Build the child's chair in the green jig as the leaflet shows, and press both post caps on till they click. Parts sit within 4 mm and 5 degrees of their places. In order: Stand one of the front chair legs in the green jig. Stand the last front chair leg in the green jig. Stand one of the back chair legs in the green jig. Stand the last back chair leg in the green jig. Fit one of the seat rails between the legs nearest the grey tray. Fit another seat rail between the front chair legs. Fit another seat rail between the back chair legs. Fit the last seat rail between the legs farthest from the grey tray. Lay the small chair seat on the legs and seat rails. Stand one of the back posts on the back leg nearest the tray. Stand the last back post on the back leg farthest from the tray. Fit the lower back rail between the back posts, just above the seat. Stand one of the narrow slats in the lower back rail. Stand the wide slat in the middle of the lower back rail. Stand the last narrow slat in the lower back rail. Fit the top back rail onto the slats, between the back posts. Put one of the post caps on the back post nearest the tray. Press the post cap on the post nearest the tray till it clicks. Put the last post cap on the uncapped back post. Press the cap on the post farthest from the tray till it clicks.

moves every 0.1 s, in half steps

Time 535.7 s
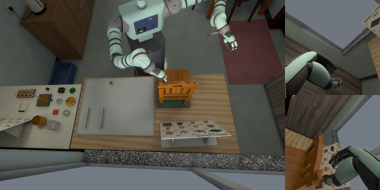C567 R502691349507600505582497443031t512517605i517561605m503561605e432694392 L621711407534590471458542581023t513478605i517443605m504443605e610680512

R438510503500520502500e454524498
R418516502500526502500i500504500e438528499
R406524502502532502500t500498500e420528503
R398530502502536502500e412528510
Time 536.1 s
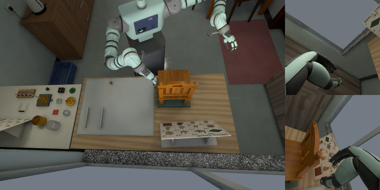C567 R486695349507600503570498428042t513512605i517567606m503567605e418699392 L621711407534590471458542581023t513478605i517443605m504443605e610680512

R394536503502538502500
R396540504502536502500
R398544504502536502500
R400546502502536502500e423524533
